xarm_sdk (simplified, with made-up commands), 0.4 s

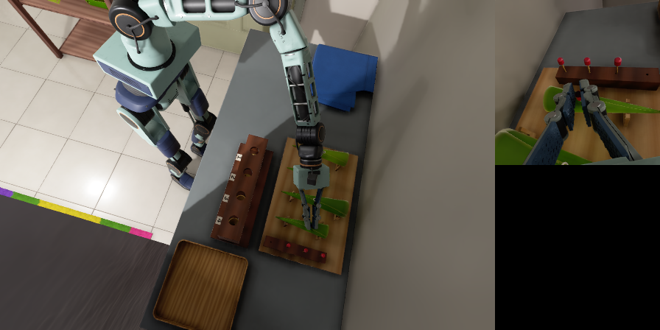R 717 -191 102, 47 -68 -56, -82 -57 0, 10. Base. Camera 578 -415 950, -14 32 -94, 87 49 4
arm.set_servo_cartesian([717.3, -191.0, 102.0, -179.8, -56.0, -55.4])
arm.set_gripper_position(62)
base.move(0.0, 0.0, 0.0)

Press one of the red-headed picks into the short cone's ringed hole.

arm.set_servo_cartesian([717.2, -191.0, 101.2, -179.8, -56.0, -55.4])
arm.set_gripper_position(205)
base.move(-0.1, -0.2, 0.0)
